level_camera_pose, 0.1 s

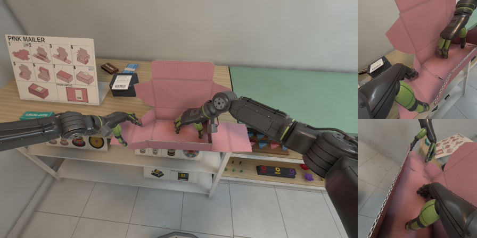R 44 558 422, 0 100 1, -96 -1 29, 83, tips 16 -2 125, 21 96 125, 4 96 125, -12 97 122, -28 97 106. L -187 528 401, 32 95 5, -38 17 -91, 83, tips 15 2 124, 21 -95 127, 4 -96 125, -12 -97 122, -28 -97 106. Base. Head 7 48. Camera 575, 0 74 67, 100 0 0
R511640356500600501404499529083t500500500i500500500m500500500r500500500l500500500 L453632350532595505462517409083t500500500i500500500m500500500r500500500l500500500 B500500500 E500500

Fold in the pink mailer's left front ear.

R511644354500600500404500530082t503505500i500499500m500507502 L451632348532593516474525407079t500492501i500495499m500502500l500500501
